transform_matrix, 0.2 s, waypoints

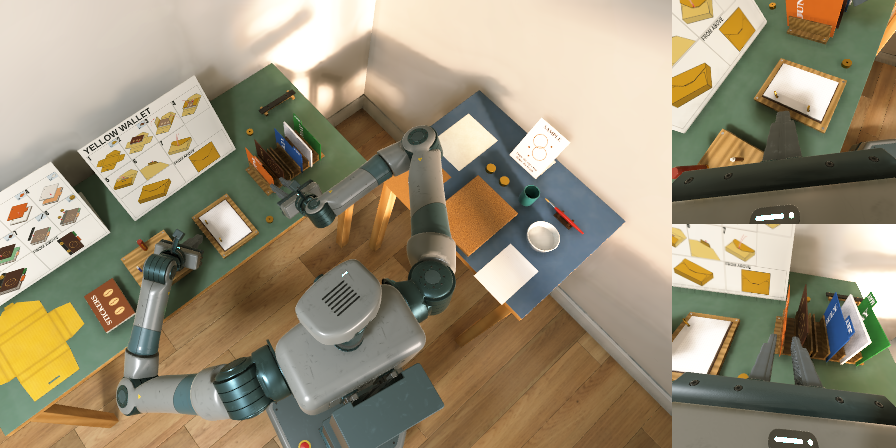R 638 -94 115, 80 16 -58, 20 -98 0, 26. L 599 206 81, 47 -45 -76, -69 -72 0, 0. Base. Camera -106 152 1628, 33 -21 -92, -48 -88 3
right matrix: 0.566 0.197 0.801 0.638 0.113 -0.980 0.161 -0.094 0.817 0.000 -0.577 0.115; gripper: 0.026
left matrix: 0.548 -0.693 0.468 0.599 -0.531 -0.721 -0.446 0.206 0.646 -0.005 -0.763 0.081; gripper: 0.000
base: 0.000 0.000 0.000

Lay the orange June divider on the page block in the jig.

right matrix: 0.566 0.196 0.801 0.651 0.112 -0.981 0.161 -0.091 0.817 -0.002 -0.576 0.106
left matrix: 0.548 -0.693 0.468 0.600 -0.532 -0.721 -0.445 0.206 0.646 -0.005 -0.763 0.081
